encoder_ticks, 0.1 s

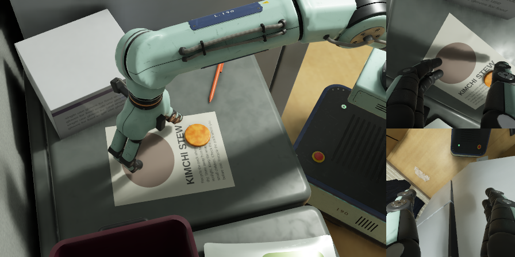R joints 103 -25 96 87 -28 106 -129, 490 -224 1153, 0 0 -100, 0 100 0, 152, tips 0 -92 177, 15 90 178, -15 90 178. L joints 40 33 -6 53 -39 90 10, 510 760 948, 4 7 -100, -17 -98 -7, 115, tips 0 109 168, 15 -28 178, -15 -29 178. Torso joints 404. Camera 213 1144 1810, 23 -48 -85, -86 -50 5
3215,1760,3143,3042,1724,3257,580,152,0,-92,177,15,90,178,-15,90,178,2507,2423,1982,2654,1609,3068,2162,115,0,109,168,15,-28,178,-15,-29,178,404

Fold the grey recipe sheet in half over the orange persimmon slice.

3215,1759,3144,3041,1724,3257,580,152,0,-92,177,15,90,178,-15,90,178,2513,2439,1997,2627,1600,3072,2061,116,0,110,168,15,-29,179,-15,-29,179,404
